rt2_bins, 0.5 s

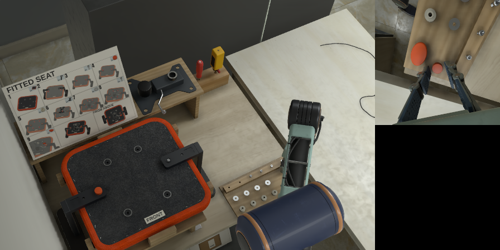R 361 -336 32, -1 0 -100, 82 57 -1, 38. Base. Camera -265 526 1865, 46 -27 -84, -47 -88 3

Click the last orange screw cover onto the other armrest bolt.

0 128 128 128 128 128 128 234 128 128 128
